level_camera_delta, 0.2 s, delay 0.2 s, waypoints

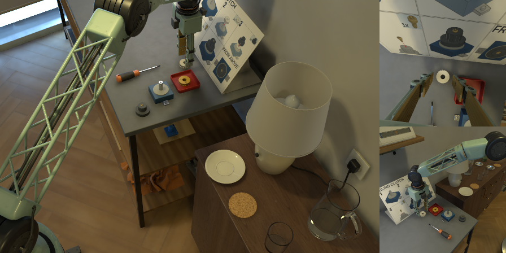R 29 1215 1354, 0 100 0, 39 0 -92, 66. Camera 1266, 3 78 62, 100 -4 0

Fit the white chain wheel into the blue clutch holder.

R500525500500500500500
